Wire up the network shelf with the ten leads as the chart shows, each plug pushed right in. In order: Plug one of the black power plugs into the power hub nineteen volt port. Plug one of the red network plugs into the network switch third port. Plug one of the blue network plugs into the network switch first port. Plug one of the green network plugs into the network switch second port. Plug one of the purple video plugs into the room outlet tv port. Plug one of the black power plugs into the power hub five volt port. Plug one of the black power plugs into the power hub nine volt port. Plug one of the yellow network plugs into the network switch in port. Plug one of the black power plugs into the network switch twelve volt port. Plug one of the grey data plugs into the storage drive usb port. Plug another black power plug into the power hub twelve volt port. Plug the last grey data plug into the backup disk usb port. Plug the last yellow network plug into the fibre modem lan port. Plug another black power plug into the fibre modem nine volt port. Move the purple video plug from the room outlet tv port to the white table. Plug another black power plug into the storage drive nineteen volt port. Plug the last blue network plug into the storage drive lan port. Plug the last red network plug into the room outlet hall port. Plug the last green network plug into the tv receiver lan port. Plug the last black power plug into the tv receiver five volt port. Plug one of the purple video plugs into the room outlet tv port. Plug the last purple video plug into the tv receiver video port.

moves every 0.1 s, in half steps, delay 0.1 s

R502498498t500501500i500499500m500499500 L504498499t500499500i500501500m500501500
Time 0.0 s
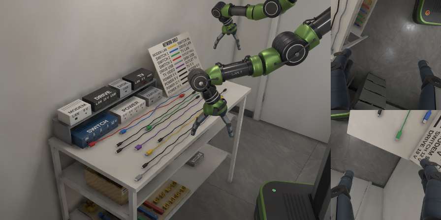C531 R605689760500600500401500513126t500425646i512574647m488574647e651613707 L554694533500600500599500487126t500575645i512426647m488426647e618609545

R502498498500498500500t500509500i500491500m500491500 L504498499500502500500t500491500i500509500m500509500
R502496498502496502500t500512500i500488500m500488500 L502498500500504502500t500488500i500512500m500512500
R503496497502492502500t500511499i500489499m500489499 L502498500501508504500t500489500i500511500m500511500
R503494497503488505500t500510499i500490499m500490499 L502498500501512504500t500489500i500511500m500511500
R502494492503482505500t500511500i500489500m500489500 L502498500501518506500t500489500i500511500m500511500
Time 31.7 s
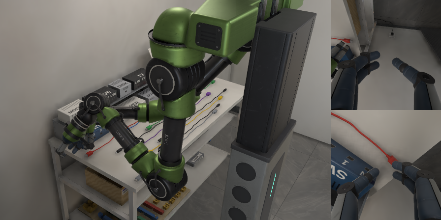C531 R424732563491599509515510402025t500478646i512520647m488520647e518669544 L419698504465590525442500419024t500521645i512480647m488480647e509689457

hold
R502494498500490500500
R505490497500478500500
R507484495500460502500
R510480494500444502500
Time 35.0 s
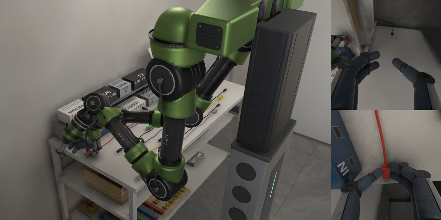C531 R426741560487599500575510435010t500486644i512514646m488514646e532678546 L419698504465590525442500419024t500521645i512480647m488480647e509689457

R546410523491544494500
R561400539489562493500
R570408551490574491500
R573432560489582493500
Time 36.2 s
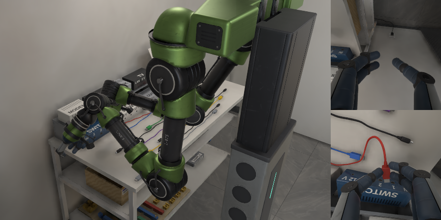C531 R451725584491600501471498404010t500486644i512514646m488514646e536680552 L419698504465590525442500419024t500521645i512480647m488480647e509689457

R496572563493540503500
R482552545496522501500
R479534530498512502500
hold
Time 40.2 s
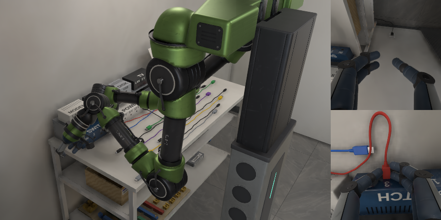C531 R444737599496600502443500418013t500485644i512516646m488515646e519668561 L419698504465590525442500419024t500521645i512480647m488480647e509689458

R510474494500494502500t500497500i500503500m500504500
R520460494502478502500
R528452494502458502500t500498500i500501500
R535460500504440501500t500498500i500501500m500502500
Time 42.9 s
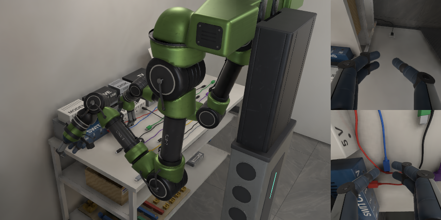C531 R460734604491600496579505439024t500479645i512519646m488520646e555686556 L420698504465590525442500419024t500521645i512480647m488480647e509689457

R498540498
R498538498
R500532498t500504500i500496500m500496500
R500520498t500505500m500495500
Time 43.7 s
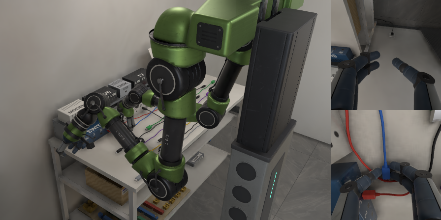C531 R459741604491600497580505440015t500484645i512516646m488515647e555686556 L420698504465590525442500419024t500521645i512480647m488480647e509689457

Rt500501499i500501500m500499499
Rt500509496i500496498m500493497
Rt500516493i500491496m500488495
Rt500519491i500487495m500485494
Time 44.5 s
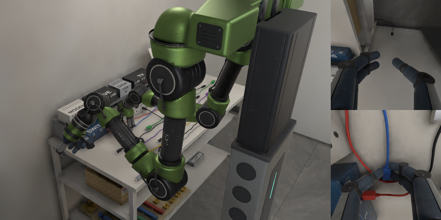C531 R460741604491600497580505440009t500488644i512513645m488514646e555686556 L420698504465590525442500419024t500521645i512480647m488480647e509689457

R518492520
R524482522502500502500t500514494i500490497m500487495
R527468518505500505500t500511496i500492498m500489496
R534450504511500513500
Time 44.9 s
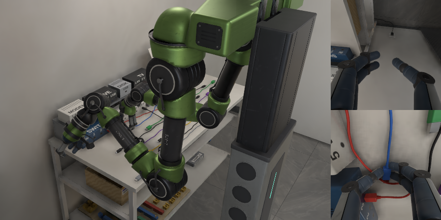C531 R463739608490600497580506440009t500488644i512513646m488514647e557686556 L419698504465590525442500419024t500521645i512480647m488480647e509689457

R538434488517500522500
R540432476525500532500
R542438471530500540500t500513494i500491496m500487495
R535452473526500537500t500515493i500489495m500486494
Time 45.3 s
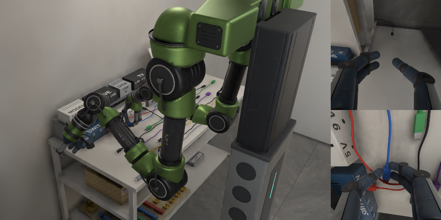C531 R468730606476597508577524441009t500488644i512513646m488514647e570689549 L420698504465590525442500419024t500521645i512480647m488480647e509689457

R527466480522500530500t500517492i500488495m500485494
R515480489
R508490494t500511495i500492497m500489495
R503494497503500505500t500511496m500489496
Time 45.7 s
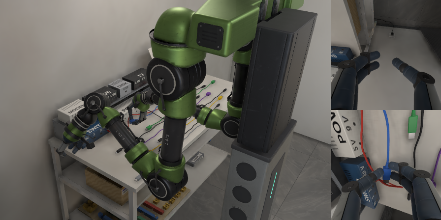C531 R471726604464592517573539444009t500488644i512513646m488514647e579689544 L420698504465590525442500419024t500521645i512480647m488480647e509689458

hold
R502498498
hold
R500500498
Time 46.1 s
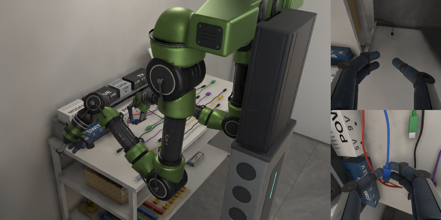C531 R471725604463591518573540444009t500488644i512513646m488514647e580689543 L420698504465590525442500419024t500521645i512480647m488480647e509689458

R495500493496510499500
R487500485490524498500
R469504466482546496500
R454508450477564495500
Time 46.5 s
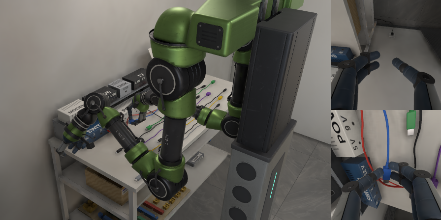C531 R469726601466593517567536436009t500488644i512513646m488514647e578689544 L420698504465590525442500419024t500521645i512480647m488480647e509689458

R440510439475576494500
R433510433475582494500t500513494i500490496m500487495
R432510431474584496500t500515493i500489496m500486494
R432512431472586496500t500516492i500488495m500484494
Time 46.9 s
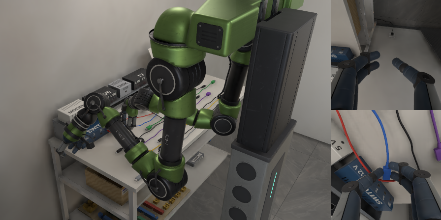C531 R460728592477596515536523409009t500488644i512513646m488514647e563688548 L419698504465590525442500419024t500521645i512480647m488480647e509689458

R432512431472586496500
R432514431471584493500
R434514432471584493500
R433516435471582493500
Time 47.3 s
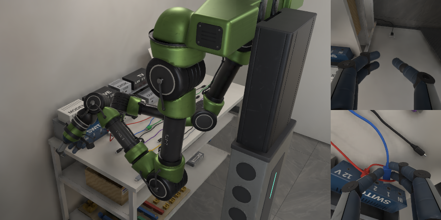C531 R449731581485598509492508401008t500489644i512513646m488514647e542683549 L419698504465590525442500419024t500521645i512480647m488480647e509689457

R434522458475570494500
R437528481479556495500
R448528503486538497500
R465522510492524498500
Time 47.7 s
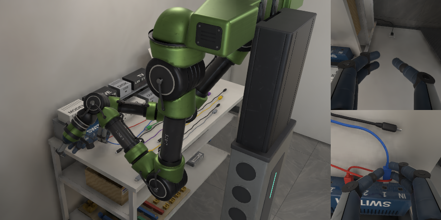C531 R439736575490599501459497409008t500489644i512513646m488514647e524673550 L419698504465590525442500419024t500521645i512480647m488480647e509689457

R481512510496512499500
hold
Rt500511495i500492497m500488495
Rt500510496
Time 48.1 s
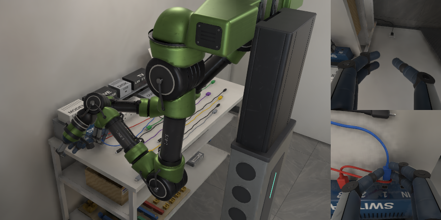C531 R437737576490600500454496411009t500488644i512513646m488514647e519670551 L419698504465590525442500419024t500521645i512480647m488480647e509689457

hold
hold
R500500502500500502500
R499500506500500508500
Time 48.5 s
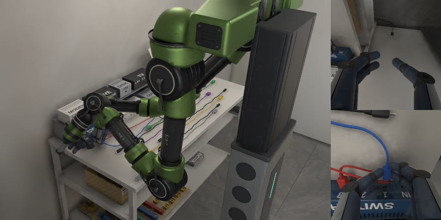C531 R436737577490600500454496411009t500488644i512513646m488514647e519670552 L419698504465590525442500419024t500521645i512480647m488480647e509689457

R496502509502500511500
R493502511
R491500510
R490498510
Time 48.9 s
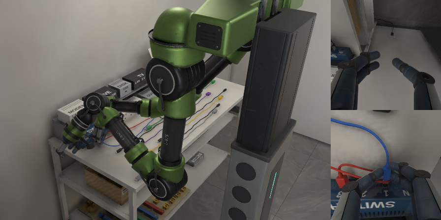C531 R435738578486599501454494411009t500488644i512513646m488514647e520671552 L420698504465590525442500419024t500521645i512480647m488480647e509689457

R490498508
R490498508
R490498508
R490498510
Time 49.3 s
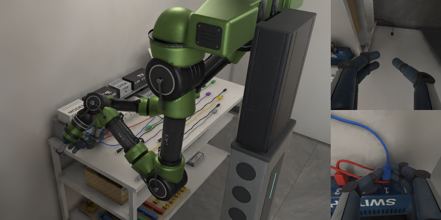C531 R433738579486599501454494411009t500488644i512513646m488514647e518669553 L419698504465590525442500419024t500521645i512480647m488480647e509689457

R490498510t500512495i500491497
R487498511t500514494i500490496m500487495
R485498513t500515493i500488496m500485494
R484498515t500516492i500487495
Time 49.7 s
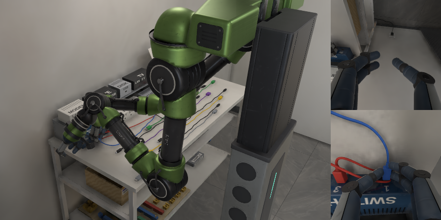C531 R433738580487599500455494411009t500488644i512514646m488514647e517668553 L420698503465590525442500419024t500521645i512480647m488480647e509689457

R480498516m500484494
R478498517i500487495
R475498521
R500500502500500500500
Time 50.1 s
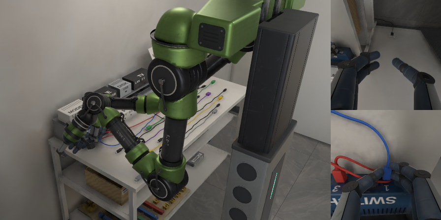C531 R432738580487599500455494411008t500489643i512514646m488514647e515666554 L420697503465590525442500419024t500521645i512480647m488480647e509689458

R502498500502502502500
hold
hold
R500500502
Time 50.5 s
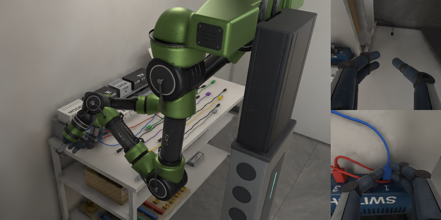C531 R432738580487599500454494411008t500489643i512514646m488514647e516667553 L419698504465590525442500419024t500521645i512480647m488480647e509689458

hold
Rt500515493i500487495
R500498502t500508496i500492497m500490496
R502498500502502500500t500497500i500500499m500500498
R502498498502508498500t500491502i500506501m500505500
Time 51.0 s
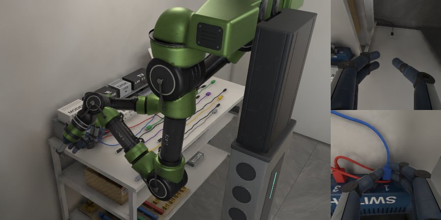C531 R432738580487599500454494411009t500488644i512514646m488514647e516668553 L419698504465590525442500419024t500521645i512480647m488480647e509689457

R502498498503514495500t500491502i500507501m500506500
R502496498504520493500t500492502i500506502m500506501
R505496497504522491500t500497500m500503500
R505496495504520493500t500499500i500501500m500501500
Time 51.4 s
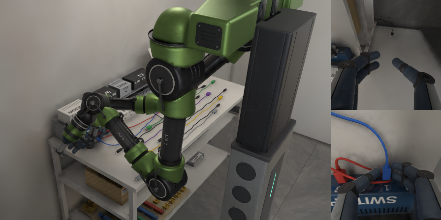C531 R432738580489599503449496414023t500479645i512520647m488520647e514666553 L419698504465590525442500419024t500521645i512480647m488480647e509689457

R505496497503516495500i500499500m500499500
hold
Ri500499500
R504498499
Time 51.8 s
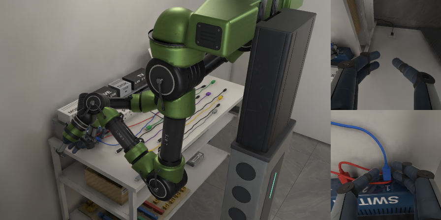C531 R433737580492600506441500419025t500479645i512520647m488520647e510662553 L419698504465590525442500419024t500521645i512480647m488480647e509689457

Rt500505500i500494500m500495500
hold
Rt500505500i500494500m500495500
Rt500505500i500494500m500495500
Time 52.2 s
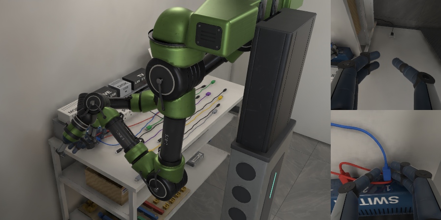C531 R433737580493600506441500420018t500482645i512516647m488517647e510662553 L419698504465590525442500419024t500521645i512480647m488480647e509689457

Rt500505500i500494499m500499499
Rt500499500i500494499m500500499
Rt500505498i500496498m500494498
Rt500513494i500491496m500487496
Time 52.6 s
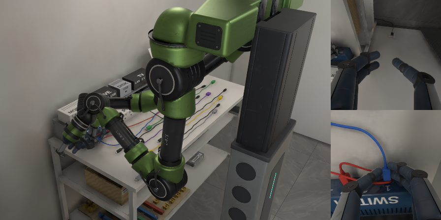C531 R433737579493600506441500420012t500485646i512511647m488516647e510663553 L419698504465590525442500419024t500521645i512480647m488480647e509689457

Rt500516493i500490495m500486495
Ri500489495
Rt500515493i500488495m500486495
Rt500516493
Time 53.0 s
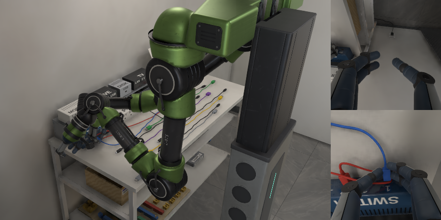C531 R433737579493600505441500420008t500487644i512510646m488514647e510663553 L419698504465590525442500419024t500521645i512480647m488480647e509689457

Ri500487494m500485494
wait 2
R502498502
R497498503
R494498507
R491498510t500518492i500486494m500483494
R487498511t500519491i500485493m500483493
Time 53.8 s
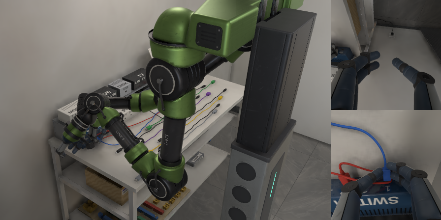C531 R433737579493600505441500419008t500487644i512510646m488514646e510662553 L420698503465590525442500419024t500521645i512480647m488480647e509689457

R484498515
R482498516
R480498518
R477496519
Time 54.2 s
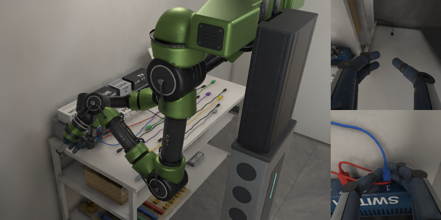C531 R432738580494600505441500419008t500487644i512510646m488514646e508660553 L420698503465590525442500419024t500521645i512480647m488480647e509689457

R475496519
R500502502500500500500
R500498502502502502500
R500500502
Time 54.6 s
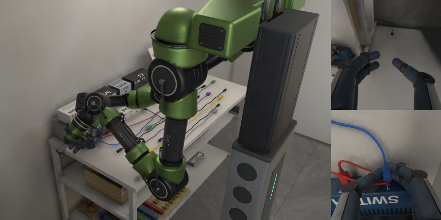C531 R432737580494600505441501419008t500487644i512509646m488514646e507659554 L420698503465590525442500419024t500521645i512480647m488480647e509689458

hold
hold
hold
R502498500502500502500
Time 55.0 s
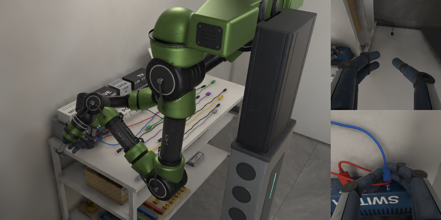C531 R432737580494600505441501419008t500487644i512509646m488514646e508660553 L419698504465590525442500419024t500521645i512480647m488480647e509689458

R505498497
R512498491
R522498486
R527498481
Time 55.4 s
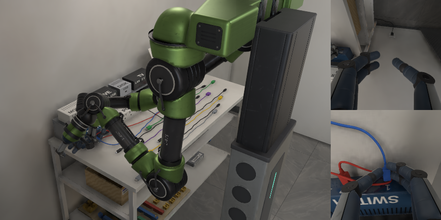C531 R432737580493600505441500419008t500487644i512509646m488514646e509661553 L419698504465590525442500419024t500521645i512480647m488480647e509689458

R531498480
R524498485
R517498489
hold
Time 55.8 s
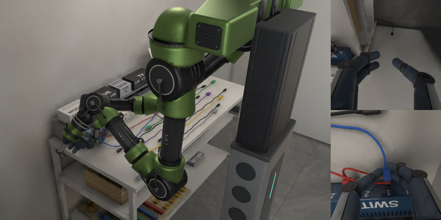C531 R436737577493600506441500419008t500487644i512509646m488514646e515666551 L420698503465590525442500419024t500521645i512480647m488480647e509689457

hold
hold
hold
hold
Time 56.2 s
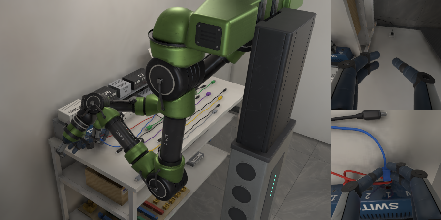C531 R437737576493600505441500419008t500487644i512509646m488514646e515667551 L419698504465590525442500419024t500521645i512480647m488480647e509689457

R500498500498500502500
R497500505492500500500
R492500508490498500500
R491500510
R492498508
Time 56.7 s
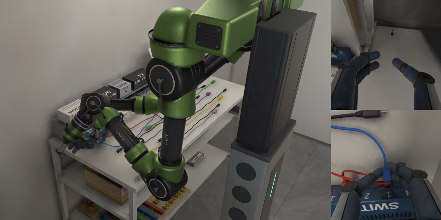C531 R436738577494600501441497419008t500487644i512509646m488514646e514665553 L419698504465590525442500419024t500521645i512480647m488480647e509689457

R490498508498500500500
R492498508
R490498508
R490498510
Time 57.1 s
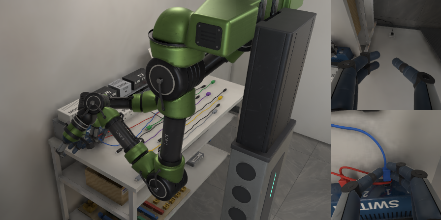C531 R434738578494600501441497419008t500487644i512509646m488514646e512664553 L419698504465590525442500419024t500521645i512480647m488480647e509689457

R490498510
R490498510
R487496511
R485498513
